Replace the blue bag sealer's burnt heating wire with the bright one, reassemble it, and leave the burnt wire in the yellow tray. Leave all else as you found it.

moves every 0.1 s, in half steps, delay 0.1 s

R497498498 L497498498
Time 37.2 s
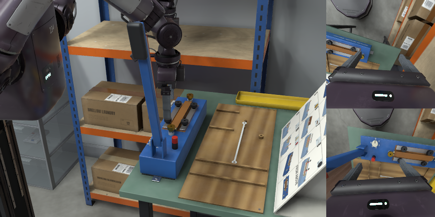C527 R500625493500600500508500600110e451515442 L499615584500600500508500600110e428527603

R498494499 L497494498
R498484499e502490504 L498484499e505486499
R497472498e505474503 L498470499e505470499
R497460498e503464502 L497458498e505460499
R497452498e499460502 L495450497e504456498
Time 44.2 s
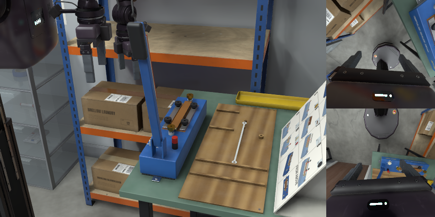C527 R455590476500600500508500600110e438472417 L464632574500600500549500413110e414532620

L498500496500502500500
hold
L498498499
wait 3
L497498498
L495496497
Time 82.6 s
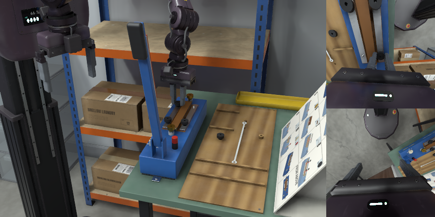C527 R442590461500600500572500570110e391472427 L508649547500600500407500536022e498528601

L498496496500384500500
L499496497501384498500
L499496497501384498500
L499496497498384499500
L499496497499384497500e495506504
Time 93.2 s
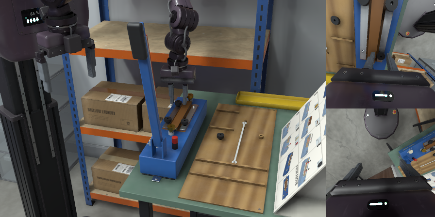C527 R442590461500600500572500570110e391472427 L508649547500600500406500533033e498528601

L497500501500566500500
L497498501500522500500
hold
hold
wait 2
L498498499500450500500
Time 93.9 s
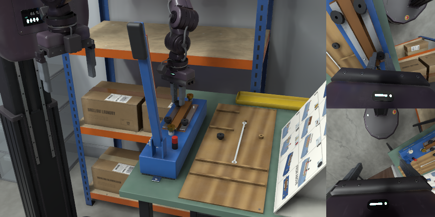C527 R442590461500600500572500570110e391472427 L508649547500600500426500568022e498527600

L498498499500400500500e494508506
L498498499500384500500
L498498499500384500500
L498498499500384500500
L498498499501384498500
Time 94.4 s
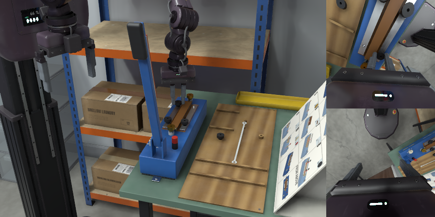C527 R442590461500600500572500570110e391472427 L507649547500600500402500481022e497528601

L498498499501384498500e499506502
L498498499501384498500
L498498499501384498500
L498498499501384498500e499506502
L498498499501384498500
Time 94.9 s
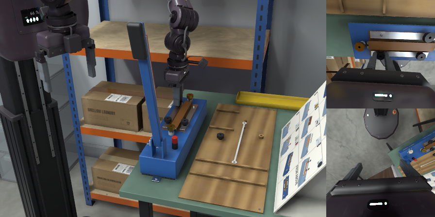C527 R442590461500600500572500570110e391472427 L507649547500600500475500403022e497529601

L498498499500384500500
L498498499500384500500e495506504
L498498499500384500500
L498498499500384500500
L498498499500384500500
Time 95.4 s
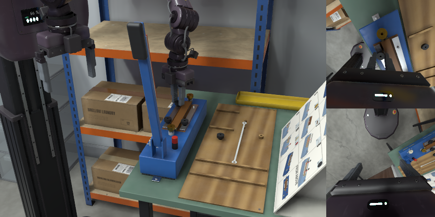C527 R442590461500600500572500570110e391472427 L507649547500600500576500435022e496530602

L498498499500384500500e495508504
L498498499500384500500
L498498499500384500500
L498498499500384500500
L498498499500384500500e499508502
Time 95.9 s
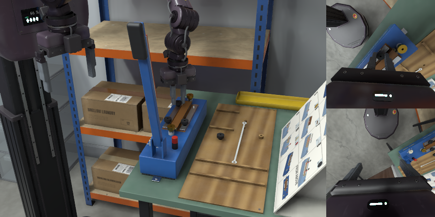C527 R442590461500600500572500570110e391472427 L508649547500600500591500541022e495531603

L498498499500384500500
L498498499500384500500
L498498499500388500511e498510503
L498498499500406500500
L498498499500436500500
